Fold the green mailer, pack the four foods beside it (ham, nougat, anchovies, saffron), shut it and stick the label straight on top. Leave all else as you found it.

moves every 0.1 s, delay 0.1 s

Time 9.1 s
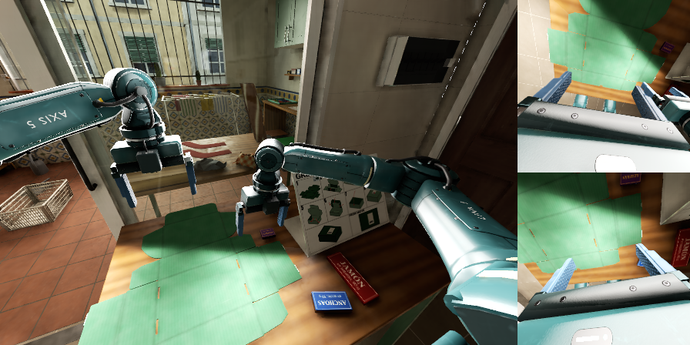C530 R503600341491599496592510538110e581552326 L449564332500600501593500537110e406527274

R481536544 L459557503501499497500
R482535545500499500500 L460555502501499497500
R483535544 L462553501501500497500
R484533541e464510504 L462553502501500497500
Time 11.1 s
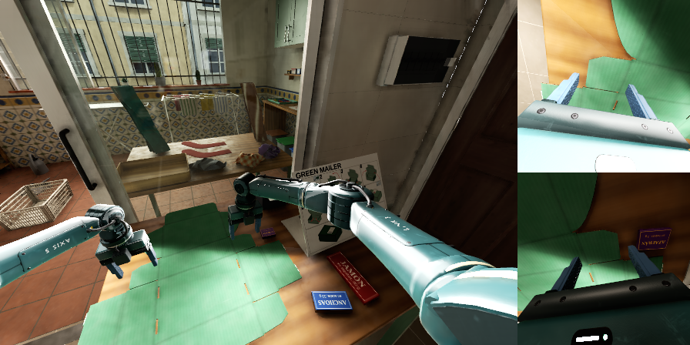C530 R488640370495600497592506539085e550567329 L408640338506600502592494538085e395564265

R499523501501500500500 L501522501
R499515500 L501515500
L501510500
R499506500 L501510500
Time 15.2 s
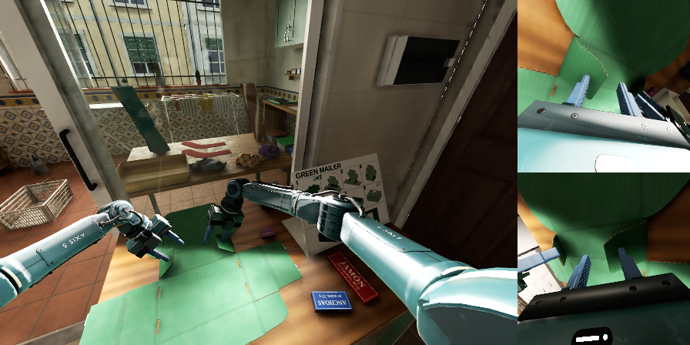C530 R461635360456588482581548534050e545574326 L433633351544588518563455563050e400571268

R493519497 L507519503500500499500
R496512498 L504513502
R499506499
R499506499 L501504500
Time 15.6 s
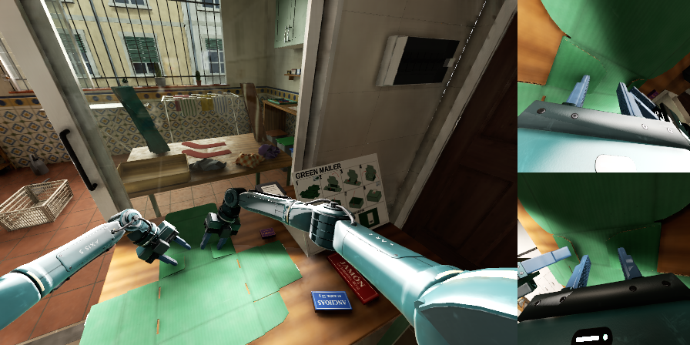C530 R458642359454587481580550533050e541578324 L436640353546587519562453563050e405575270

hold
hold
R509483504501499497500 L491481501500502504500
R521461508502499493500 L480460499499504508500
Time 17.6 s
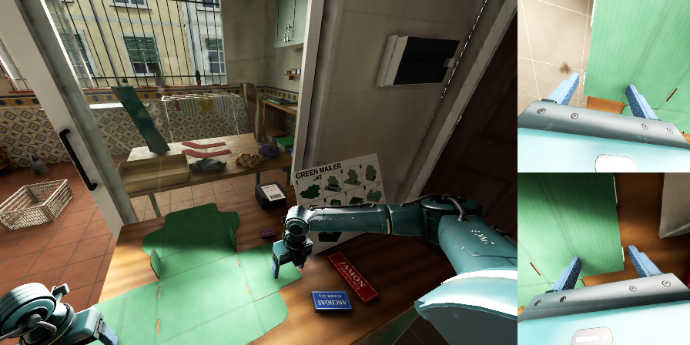C530 R525647342495600499592505539085e594567317 L404647291505600502592495539085e373562228

R490507496499500501500 L508503504
R487507494 L510503505
R490505495 L507500503
R492502496 L506498503
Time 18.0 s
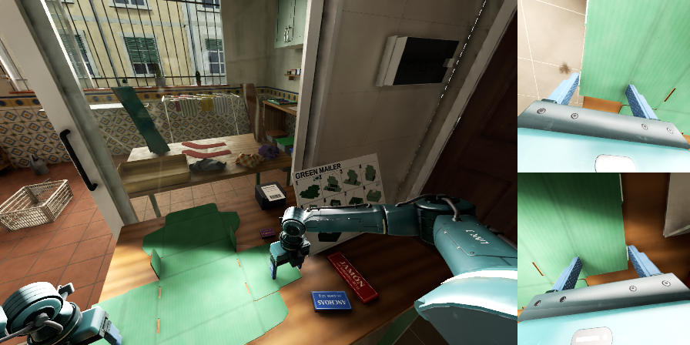C530 R523647341496600499592504539085e592567318 L406647292504600502592496539085e373563230

R492500496500500499500 L506496503499500502500
R492496496502500495500 L506493503498500506500
R491492496505500490500 L507489504496500510500
R490489496506500486500 L509487505494501514500
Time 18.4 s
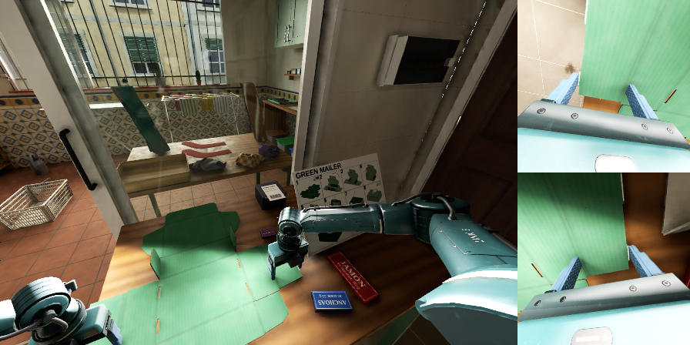C530 R523646340503600501592497539087e590567319 L406645292496600499592504539086e374562231

R487487496507500483500 L511487505493501517500
R485487495508499482500 L513488506493501518500
R483489494508499482500e455500515 L515490507493501518500
R482491493507499483500 L516491507493501517500
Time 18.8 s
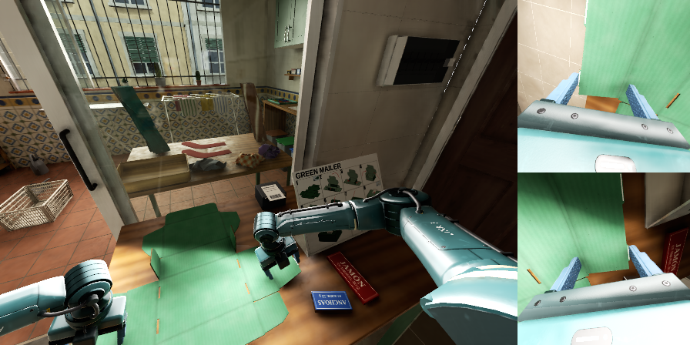C530 R521641340531594513587466536087e578568325 L408639293469594487587534537087e379562245

R485495494504499491500 L513496506496501510500
R489501496
L506503503
R492504497498499503500
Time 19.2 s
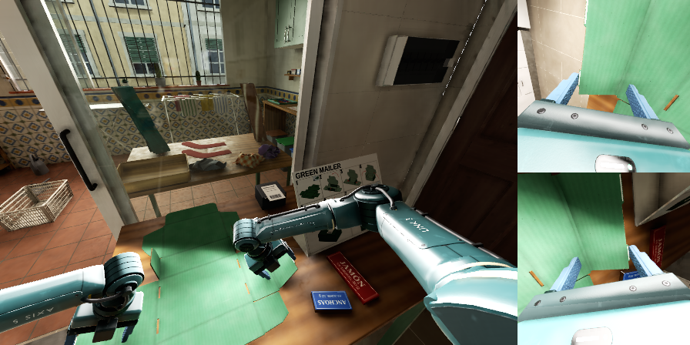C530 R518639339545587519581451533087e565568328 L410637294455587481580549534087e385562256

hold
hold
hold
R501496501496499509500 L496496499504500491500
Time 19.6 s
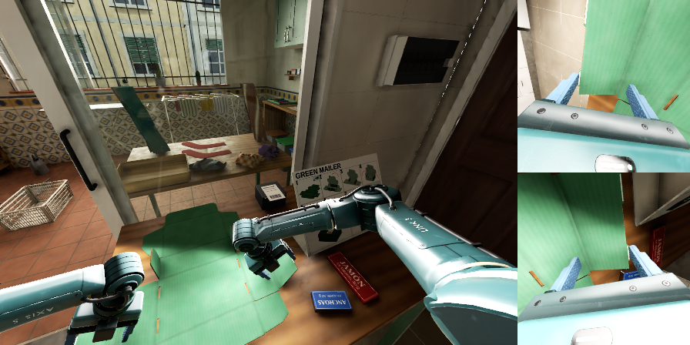C530 R518638339545587519581451533087e565568328 L410637294455587481580549534087e385562256

R509488503493499515500 L489487496506500485500
R510482499493500517500 L492481492507500483500
R503482490493500517500 L505482491507500484500
R488489475493500518500 L526489490507500483500e489494477
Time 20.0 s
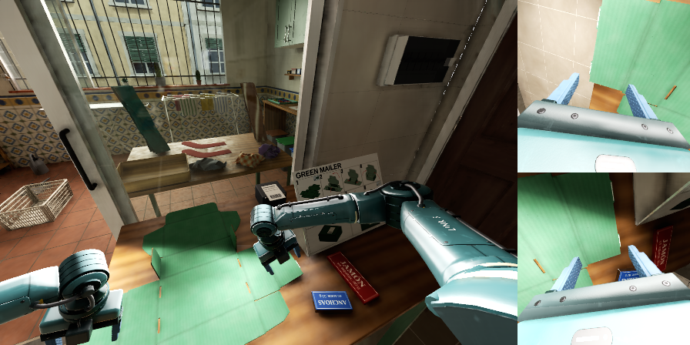C530 R521633338528595512588470537085e577564326 L408631292473595489588530537085e378558245

R477499461493500518500 L544498489507500482500e494499486
R477511455493500516500 L548510485506500483500e497509489
R483522457493500514500 L542522482505500485500
R489533467495500511500 L530532484504500490500
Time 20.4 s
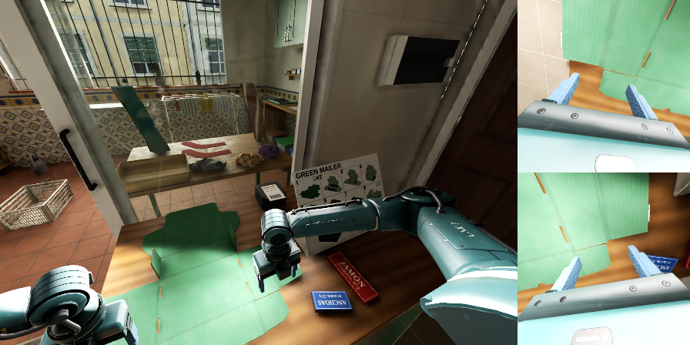C530 R513634322503600501592496539085e585566322 L425632286497600498592504538085e375558237

R494537479498500507500 L519536489503499494500
R497531490499500503500 L510530495
R498520497e496505500 L504520499
R496510499e494502502 L504510501
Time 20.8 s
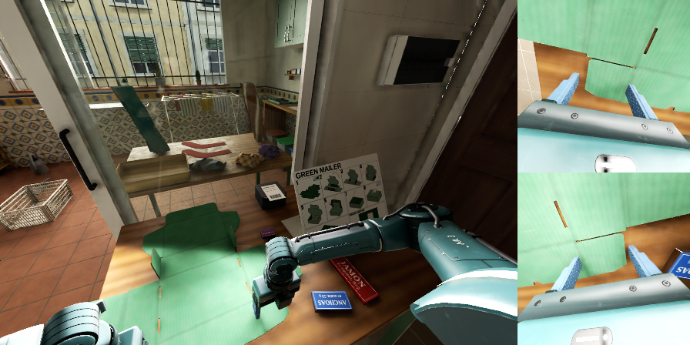C530 R511647314495600498592505538085e587573318 L433645282504600502592495539085e376566235

R493508498 L506505502
R490508496 L509504504
R488508495 L512503505500501497500
R490506496 L508501503
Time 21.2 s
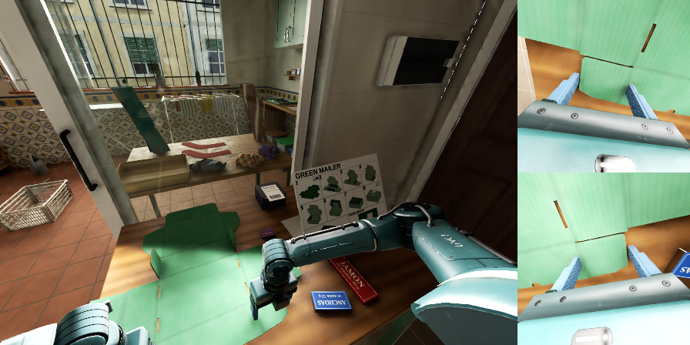C530 R509647314496600498592504538083e584574320 L434647284503600502592497539086e377568238

R492503497 L507498503
R492501497501500499500 L507496503499501501500
R492498497502500495500 L507493503498501505500
R491494496505499489500 L508490503496500510500
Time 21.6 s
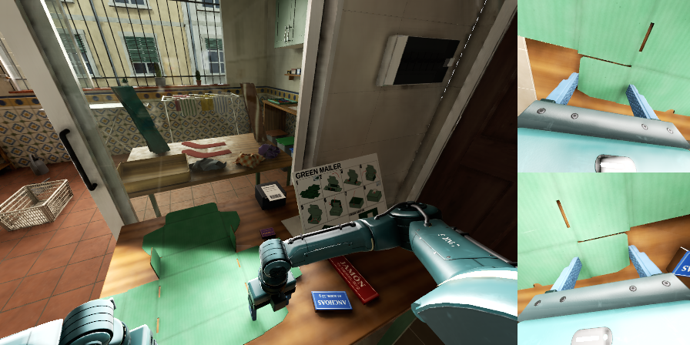C530 R509647314499600499592501538086e583574320 L435646283499600499592501539087e378568240

R490490496507499483500 L510488504494500515500
R487489495509500480500 L512487505492501519500
R487488495508500482500 L512488506493501518500
R496490498499499502500 L502490502501501498500
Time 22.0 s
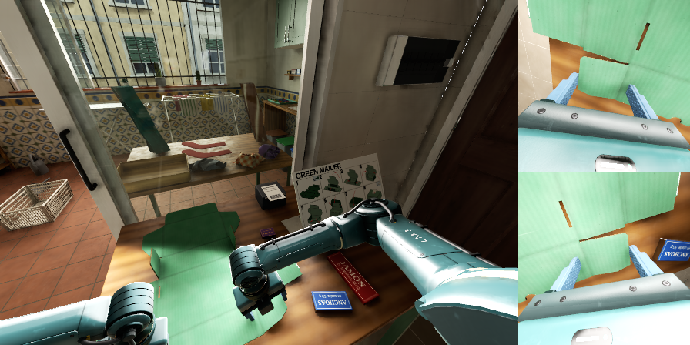C530 R507643313527596511589471536088e567575325 L436641284473595488588530537087e386568254

R508493502490499523500e558487492 L491493497510500477500
R513501504487499532500e580486481 L486499495513500468500
R511507504488499530500 L489507496512499470500
R505513502491500522500 L495513500509496478500
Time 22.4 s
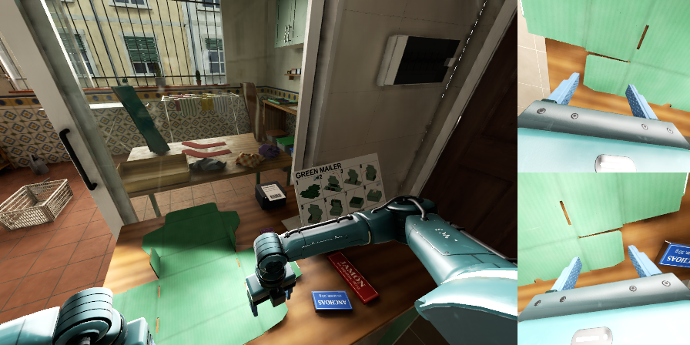C530 R510641314499600499592501539085e581571322 L433639283501600500592499538085e378565241

R498514501495500514500 L500514503506493486500
R492509498497500507500 L507508505503495493500
R489501496499500503500 L511501505501498497500
R488495495 L510493505
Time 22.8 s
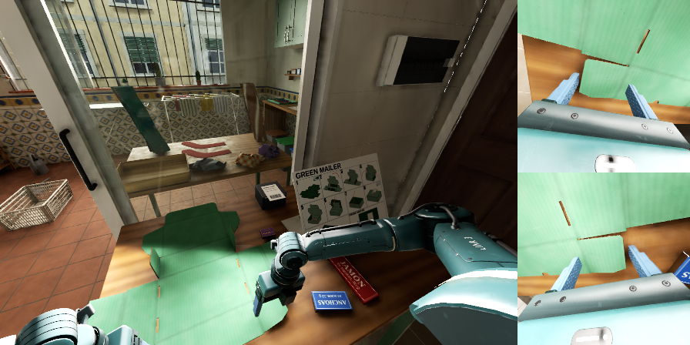C530 R509645314482598492590520538086e593571316 L434643284519598508588480544085e374566228

R490487495 L507486504
R486479494499500502500 L512479505
R482477492498500503488 L517477507501498497488e501491511
R479479490497500506500 L520479509501495494500e501494509
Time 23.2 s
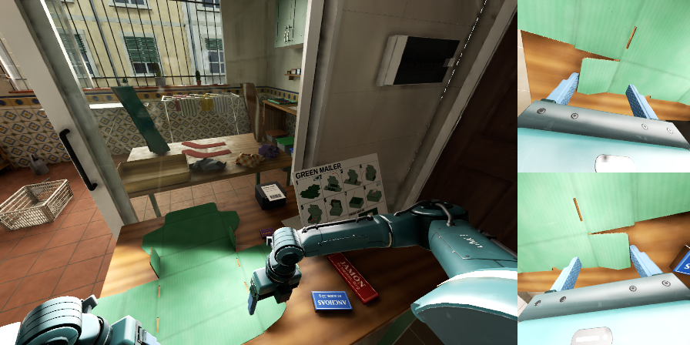C530 R506639313482598492591520537086e590571317 L437637285518598508587481544086e374565231

R479482491497499508480 L519482509501493491478
R480485491497499509500 L518485510501492490500
R479489491496500510484 L519489510501491490484
R478496491496500510500 L521496510501491490500
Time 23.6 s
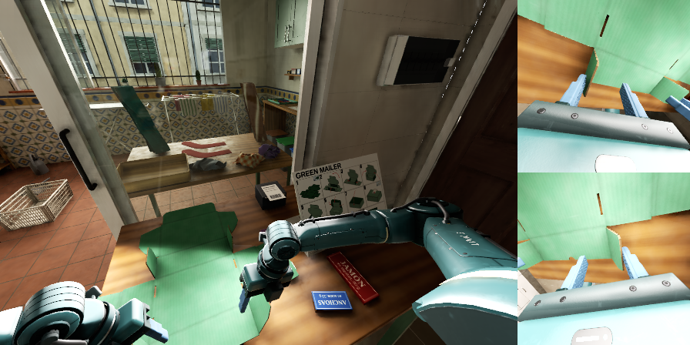C530 R498631309471595488587531537057e588570319 L445629289529595512579469553058e375564233

R478502492496500509500 L522502509501491490500
R478508491496500508500 L521507510500491490500
R479512491497500508500e490510500 L521512510500492490500
R481516492498500507500 L519516509501496492500
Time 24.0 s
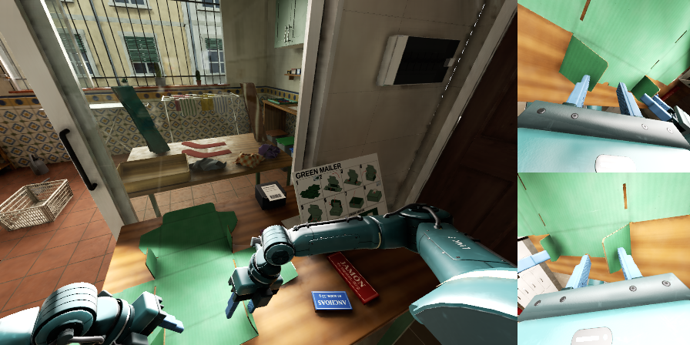C530 R488633305459590483583544534050e586574319 L454631293541590517566458562050e376568235

R485519494498500505500 L515519506502499495500
R489521495 L511520504
R493520497 L507519502
R497513498500500501500 L504512501
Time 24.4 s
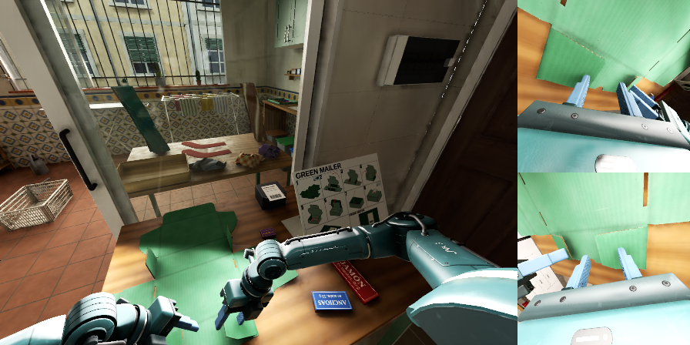C530 R482641302454587481580550533050e582579318 L460639296546587519562453563050e379574237

L501505501
R500506499 L501504500
L501504500500500499500
hold
hold
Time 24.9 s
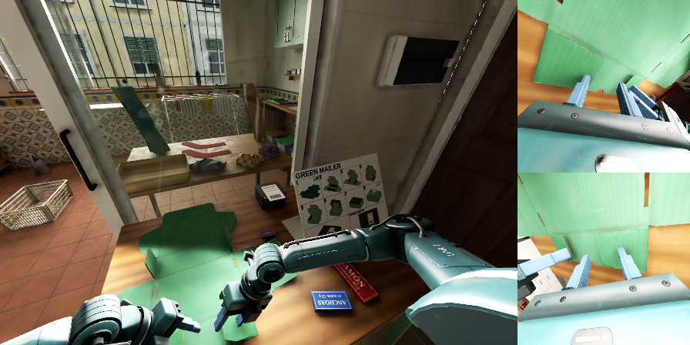C530 R482641303454587481580550534049e581581318 L460640297545587519563453563049e380575238

R503483500500500497500 L483481498499502503500
R508461503502501492500 L466460495498505508500
R519451512505501487500 L457451491499511514500
R530458518507497484540 L459458491499516519520
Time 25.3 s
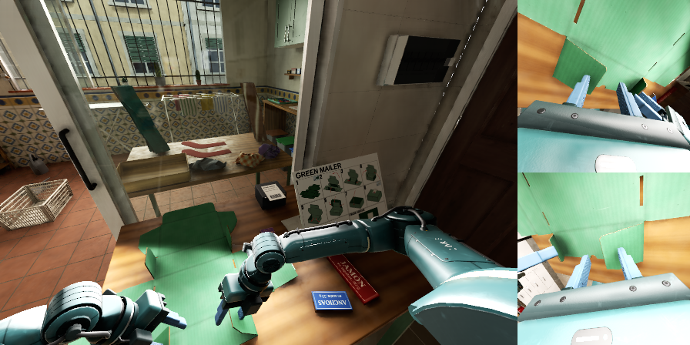C530 R484631303461590484584543534050e581577320 L451629295539591516569460560049e377569236

R526474514510479487540 L470476515498517520500e505474526
R515490506511459492540 L484496541496511519500
R508499503510449494534e485485510 L498511550493493515500
R507500502509447494500 L507519545493474511500
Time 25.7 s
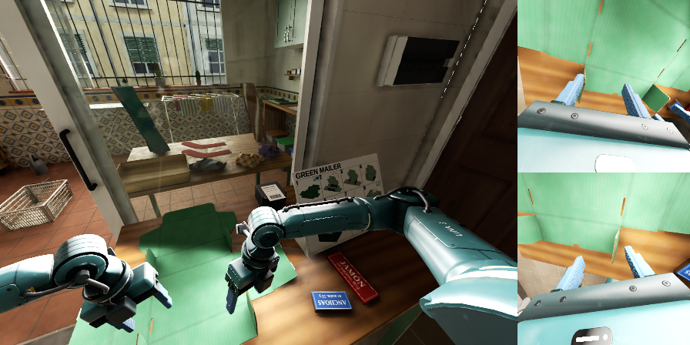C530 R493623308480597487567523570078e579567324 L441622304516599507586483548069e378559245

R507499502510447494500 L512524537494462509500
R507499503510447495500 L514528531495460507500
R507500503510447495500 L512538523496468505500
R506499503510451495500 L508545516498478503500
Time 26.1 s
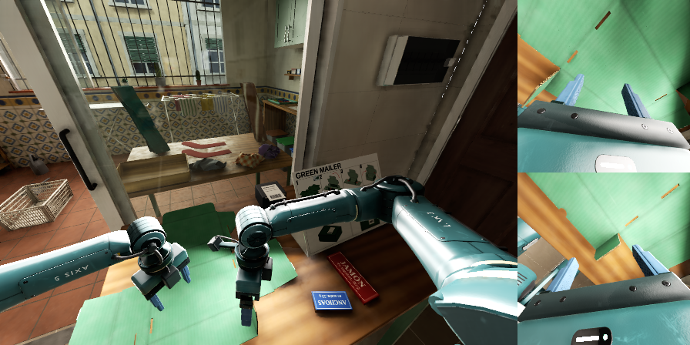C530 R496622309496600493498507600098e573562327 L446633319502600501552498585069e393564263

R503499502506469497500 L504538507499488502500
L501524502
L500511500
R500501500
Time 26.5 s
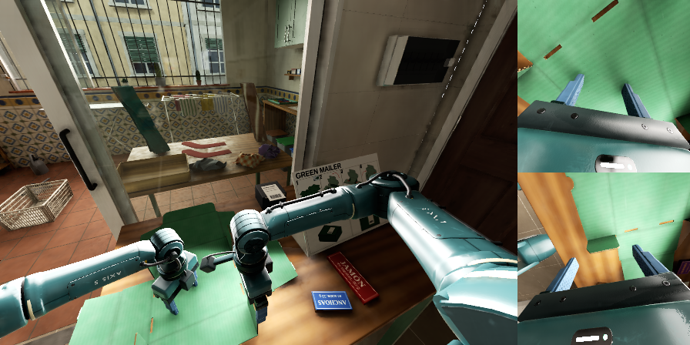C530 R497622310500600500462500592098e570560329 L448646323500600500539500592069e401571268

hold
hold
R498505499 L499506499
R497511497500501500500
